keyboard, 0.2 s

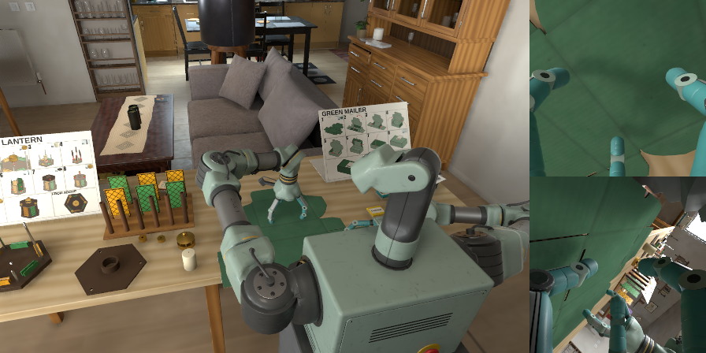R 271 740 724, -88 47 -12, -47 -88 -6, 50, tips 0 -33 147, 29 17 147, -29 16 147. L 80 768 918, -2 100 9, -22 -10 97, 110, tips 0 63 146, 55 -32 147, -54 -32 147. Base. Camera 1605, 1 56 83, 100 -1 0

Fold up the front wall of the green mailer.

R> d1 r1 s3 L> d1 r2 s3 B -49 0 0.0
